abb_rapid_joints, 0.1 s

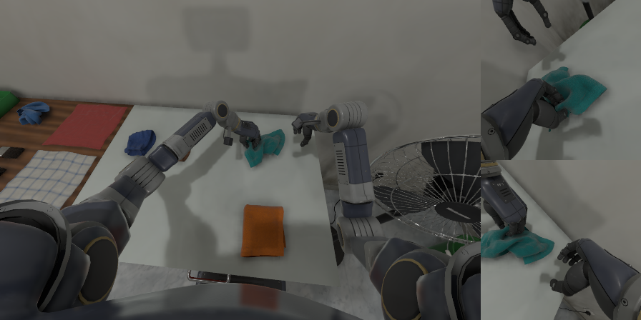R joints 26 34 -33 97 21 -87 2, 551 -177 923, 0 0 -100, 97 23 0, 46, tips 15 17 124, 21 77 125, 4 78 125, -13 78 122, -28 80 109. L joints 15 51 -58 57 71 -63 -56, 574 7 822, 7 -2 -100, -21 98 -4, 6, tips 16 -40 122, 20 -61 126, 4 -60 125, -13 -54 122, -28 -56 109. Torso joints 584. Base. Head 5 57. Camera 103 6 1432, 54 5 -84, 9 -100 0
T_ROB_R: MoveAbsJ [26.0,34.2,-33.2,96.5,20.9,-87.1,1.8], vmax, fine, tool0;
T_ROB_R: g_MoveTo 45.5;
T_ROB_R: Set_thumb [14.8,16.7,124.1];
T_ROB_R: Set_index [21.1,76.9,125.2];
T_ROB_R: Set_middle [4.2,77.6,125.2];
T_ROB_R: Set_ring [-13.0,77.9,121.9];
T_ROB_R: Set_little [-27.5,79.7,109.5];
T_ROB_L: MoveAbsJ [15.4,51.4,-57.9,57.0,70.5,-63.0,-55.9], vmax, fine, tool0;
T_ROB_L: g_MoveTo 5.7;
T_ROB_L: Set_thumb [15.9,-39.7,122.2];
T_ROB_L: Set_index [20.4,-60.8,125.6];
T_ROB_L: Set_middle [3.9,-60.0,125.1];
T_ROB_L: Set_ring [-12.7,-54.2,122.0];
T_ROB_L: Set_little [-27.6,-55.9,109.2];
Set_torso [584.2];
Set_base [0.0,0.0,0.0];
Set_head [4.9,56.9];

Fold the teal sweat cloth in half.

T_ROB_R: MoveAbsJ [25.3,34.3,-33.5,95.5,19.4,-85.8,2.8], vmax, fine, tool0;
T_ROB_R: g_MoveTo 45.8;
T_ROB_R: Set_thumb [15.0,16.4,124.2];
T_ROB_R: Set_index [21.1,77.0,125.2];
T_ROB_R: Set_middle [4.2,77.7,125.2];
T_ROB_R: Set_ring [-12.9,78.1,121.9];
T_ROB_R: Set_little [-27.5,79.9,109.4];
T_ROB_L: MoveAbsJ [14.9,51.4,-58.0,55.9,70.8,-63.3,-56.7], vmax, fine, tool0;
T_ROB_L: g_MoveTo 0.0;
T_ROB_L: Set_thumb [16.9,-50.7,118.2];
T_ROB_L: Set_index [20.4,-50.8,121.6];
T_ROB_L: Set_middle [3.9,-55.0,123.1];
T_ROB_L: Set_ring [-12.7,-56.2,122.0];
T_ROB_L: Set_little [-27.6,-57.9,109.2];
